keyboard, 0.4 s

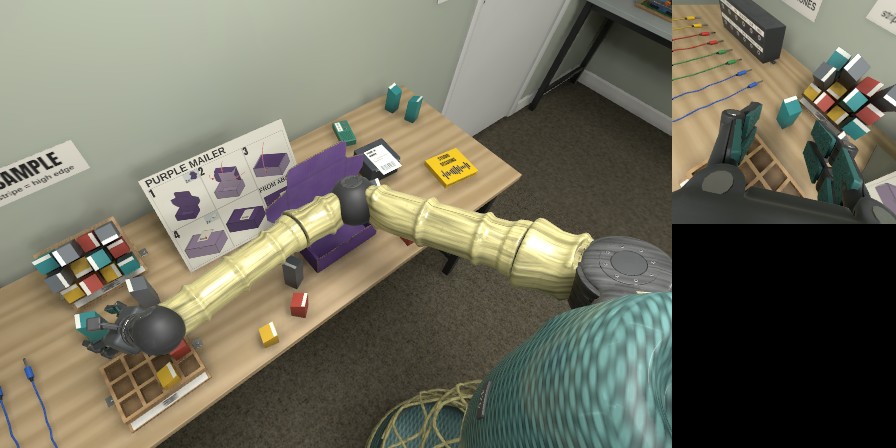R -459 855 291, -74 64 22, 28 -1 96, 66. Base. Camera 1053, 3 83 56, 100 -4 0

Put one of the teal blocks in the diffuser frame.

> a41 r22 w26 q16 l2
